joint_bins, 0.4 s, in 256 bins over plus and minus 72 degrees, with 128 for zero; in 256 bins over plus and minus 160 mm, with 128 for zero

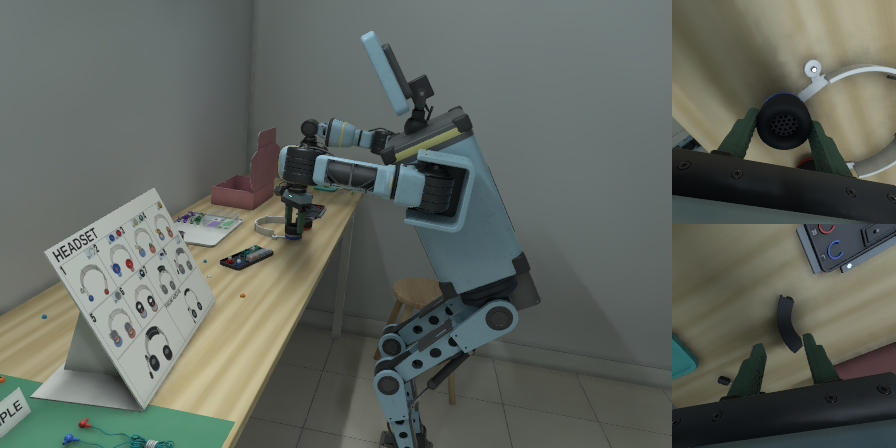R joints 114 62 -76 65 84 -94 17, 564 -555 96, 1 0 -100, 27 96 1, 44. L joints 124 2 -102 84 -85 79 129, 484 -57 43, 0 0 -100, 74 -67 -1, 59. Torso joints 346. Base. Camera 125 1550 586, 13 -94 -30, -98 -17 10

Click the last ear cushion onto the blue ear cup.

128 127 128 127 128 128 128 102 125 127 126 126 126 126 127 114 128 128 128 128
